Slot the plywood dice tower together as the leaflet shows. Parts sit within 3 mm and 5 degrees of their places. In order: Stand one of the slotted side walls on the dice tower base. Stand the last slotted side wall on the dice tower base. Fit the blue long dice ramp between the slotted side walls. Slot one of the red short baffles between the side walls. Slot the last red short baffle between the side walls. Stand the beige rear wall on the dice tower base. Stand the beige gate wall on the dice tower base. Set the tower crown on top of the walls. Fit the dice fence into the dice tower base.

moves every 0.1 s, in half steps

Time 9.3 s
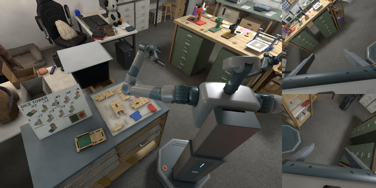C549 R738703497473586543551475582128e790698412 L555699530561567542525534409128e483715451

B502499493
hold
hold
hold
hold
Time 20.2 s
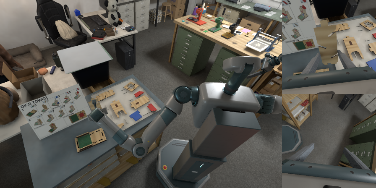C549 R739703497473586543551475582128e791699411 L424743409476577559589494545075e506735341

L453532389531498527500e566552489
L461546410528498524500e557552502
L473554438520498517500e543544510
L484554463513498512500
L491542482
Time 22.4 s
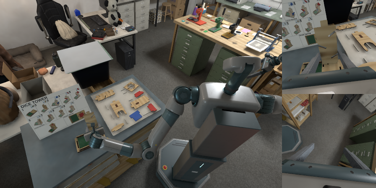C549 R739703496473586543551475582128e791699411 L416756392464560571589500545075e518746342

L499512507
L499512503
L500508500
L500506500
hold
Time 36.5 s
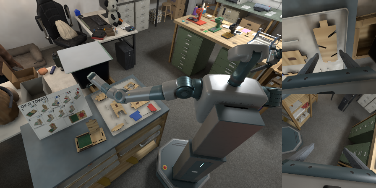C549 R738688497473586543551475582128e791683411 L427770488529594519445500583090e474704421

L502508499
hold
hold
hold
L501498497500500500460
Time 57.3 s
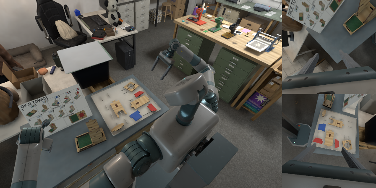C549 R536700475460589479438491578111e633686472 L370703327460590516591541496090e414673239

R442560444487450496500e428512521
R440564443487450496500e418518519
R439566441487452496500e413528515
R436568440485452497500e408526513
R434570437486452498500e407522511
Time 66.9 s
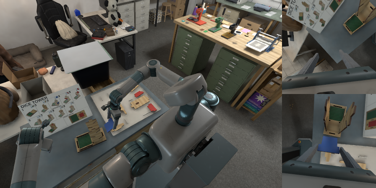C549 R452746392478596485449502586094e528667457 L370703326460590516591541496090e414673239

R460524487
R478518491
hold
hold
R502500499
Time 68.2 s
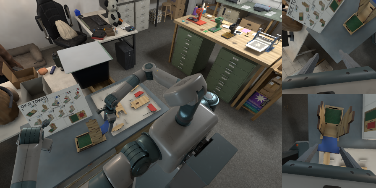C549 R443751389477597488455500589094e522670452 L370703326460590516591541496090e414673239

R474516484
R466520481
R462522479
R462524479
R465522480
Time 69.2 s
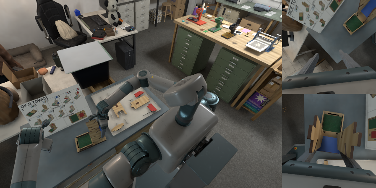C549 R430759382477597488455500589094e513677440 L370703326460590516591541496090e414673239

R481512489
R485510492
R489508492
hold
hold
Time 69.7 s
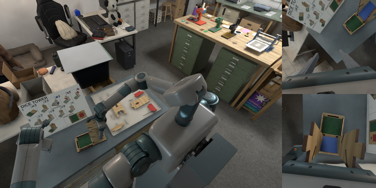C549 R427762380477597488455500589094e510678436 L370703326460590516591541496090e414673239

hold
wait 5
R502500499500498500515
hold
hold
hold
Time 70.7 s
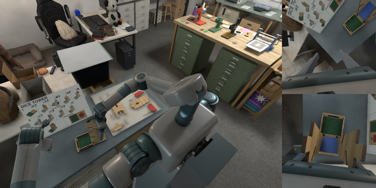C549 R426762380477597488454500589109e510679436 L370703326460590516591541496090e414673239

hold
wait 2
R512494505
R523490511
R545486522
R563480531
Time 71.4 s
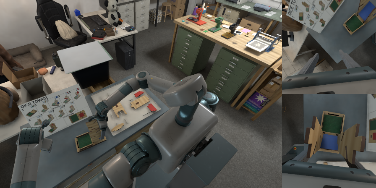C549 R430761382477597488454500589109e512678439 L370703326460590516591541496090e414673239

R576474540500496500500
R583468550500488500500
R587462561500476500500
R589458574502466499496
R585454583502456499500
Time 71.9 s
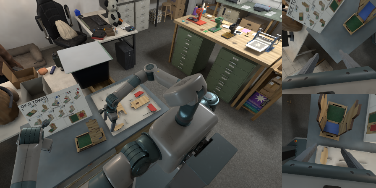C549 R445755392478596486445499583105e525673454 L370703327460590516591541496090e414673239

R581454589502452499500
R575456594501448497500e584464563
R570458599501448497500
R565460602502448499500
R564464604502448499500
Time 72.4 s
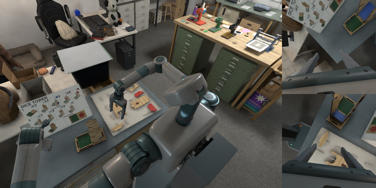C549 R460746413484597480418498557105e542666467 L370703327460590516591541496090e414673239

R563470607502448499500
R565476611502448499500
R566482612502448499500
R565486615502448499500
R566492617504448498500
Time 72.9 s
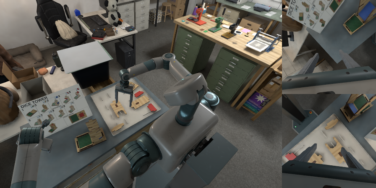C549 R473742436493597477403498524105e558664474 L370703327460590516591541496090e414673239

R569500618504448498500
R572506620504448498500
R573512622502448499500e547504514
R573520622502448499500e544508511
R572528620502448499500e536508509
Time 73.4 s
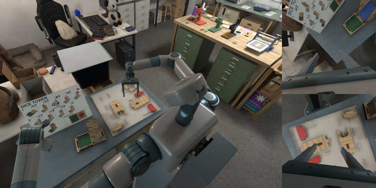C549 R487744460501597477401498487105e569665478 L370703327460590516591541496090e414673239

R568536616504448500500
R566544612504448500500
R561552603504448500500
R559562594504450498500
R551570578504450498500
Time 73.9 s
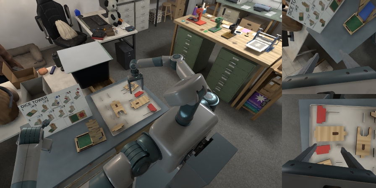C549 R499754482509598481412499453105e575669479 L370703327460590516591541496090e414673239

R542574560504454498500
R530564541503462501500
R520550526503472501500
R512530514503482501500
hold
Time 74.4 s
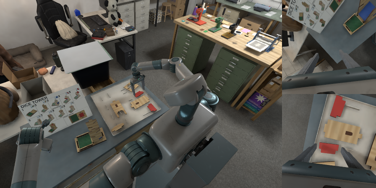C549 R503765489513598485424500435105e574675478 L370703327460590516591541496090e414673239

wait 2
R504498498
hold
R504500498
R504504498
R504508498
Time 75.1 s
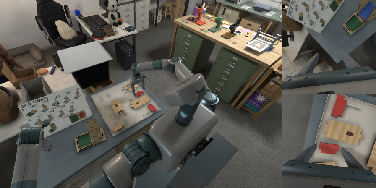C549 R504766489513598485425500434105e574676478 L370703327460590516591541496090e414673239

R502510499
R502510499
R503512496
R503512496
R503512496
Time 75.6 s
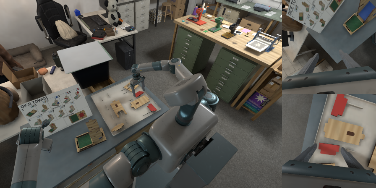C549 R503769489513598485425500434105e574677478 L370703327460590516591541496090e414673239

R504512498
R504512498
R502512499
R502512499
R502512499
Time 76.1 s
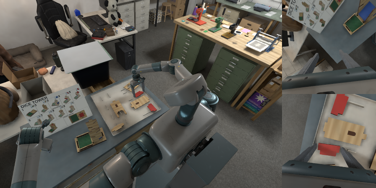C549 R503772488513598485425500434105e573679477 L370703327460590516591541496090e414673239

R504510500
R504508498
hold
hold
hold
R502498499500500500460
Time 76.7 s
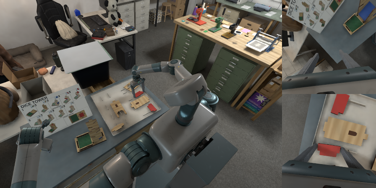C549 R504773488513598485425500434105e573680477 L370703327460590516591541496090e414673239

R503498501500500500460
R503498501500500500460
R503498501500500500490
R502498499500500500490
R504498498500500500490
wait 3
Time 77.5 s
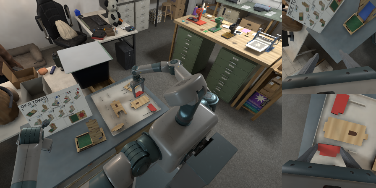C549 R504773488514598485425500434095e573680477 L370703327460590516591541496090e414673239

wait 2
R502488499
R502476499
R497454495498504501500
R492436484498508501500
R478420466496516502500
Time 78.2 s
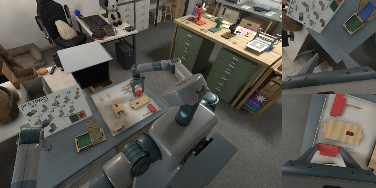C549 R503767488513598485424500435095e574677478 L370703327460590516591541496090e414673239

R466410446494526501500e486456503
R452404428492534502500
R444402416491540500500
R438404408489542501500
R434406406489544501500
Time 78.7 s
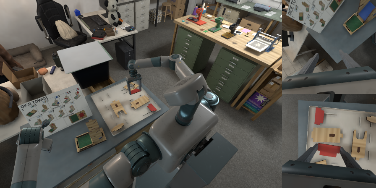C549 R493749474508597478411497454095e571668478 L370703326460590516591541496090e414673239

R431410403490544503500
R428414402490546503500
R424418399490544503500
R422424399487544502500e450468485 Le498492501
R417428399488542504500
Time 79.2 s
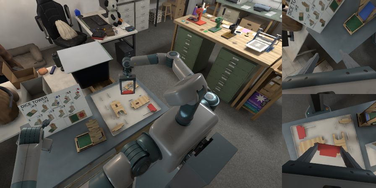C549 R478732454499596471401494484095e564661476 L370703327460590516591541496090e414673239

R414432398490542503500
R413438396490542503500
R412442397492540502500
R407448397490538503500
R405452398490538503500e422476461
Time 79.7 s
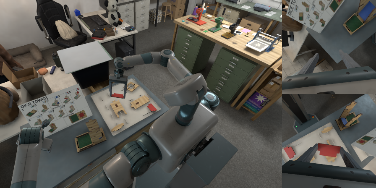C549 R459720434489594467401493513095e551655471 L370703326460590516591541496090e414673239

R405458398492538502500e419474456
R403462397493536504500e419474451
R403468397493534504500
R402470395493534504500
R402476395493534504500
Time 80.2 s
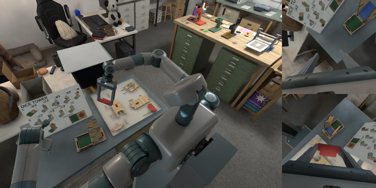C549 R441713415480592466407493536095e535650461 L370703326460590516591541496090e414673239

R402482395493534504500
R402490395493534504500
R402498395493536504500
R402508395493536504500
R404516394493538504500
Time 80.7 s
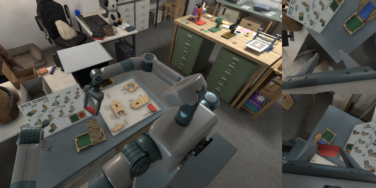C549 R418712392471590467420495559095e518648446 L370703326460590516591541496090e414673239

R410532398493538504500
R419548402493540504500e431516409
R435570412493542504500
R453588425491542505500
R478602444491540505500
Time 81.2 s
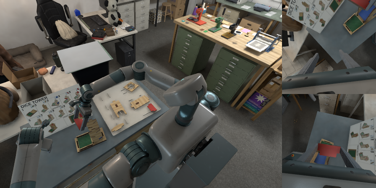C549 R402723373461588472439498580095e505652430 L370703326460590516591541496090e414672239

R500606464493534504500
R517592485495524503500
R525572496496516502500
R523548502
R518530504
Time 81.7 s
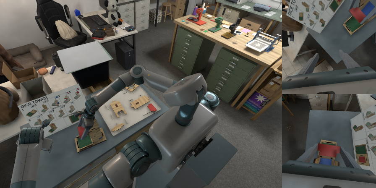C549 R403740369455586476454500589095e503658429 L370703327460590516591541496090e414672239

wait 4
R504498500
hold
hold
hold
R507498501
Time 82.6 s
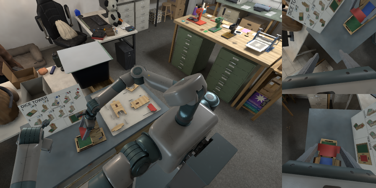C549 R404742369455586476454501589095e504659429 L370703326460590516591541496090e414672239

R511502504
R519506506
R528512511
R536516513
R539518516
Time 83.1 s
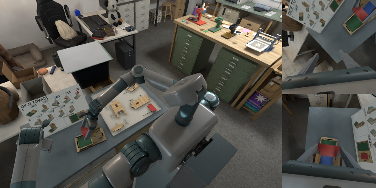C549 R408744371455586477454500589095e506659432 L370703326460590516591541496090e414672239

R539520514
R535520516502500499500
R533518512
R531516513e513500516
R529516512e508500512
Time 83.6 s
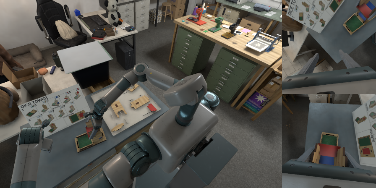C549 R414748374455586477454500589095e509659437 L370703326460590516591541496090e414672239

R523514511
R518510509
R513506507
R508504503
hold
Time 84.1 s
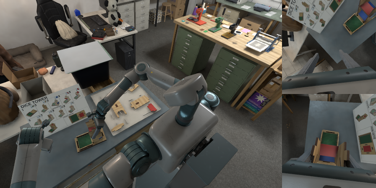C549 R417750376455586477454500589095e510659439 L370703326460590516591541496090e414672239

hold
hold
hold
hold
hold
R502498499500500500500
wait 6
R504498500
R504498500500500500515
hold
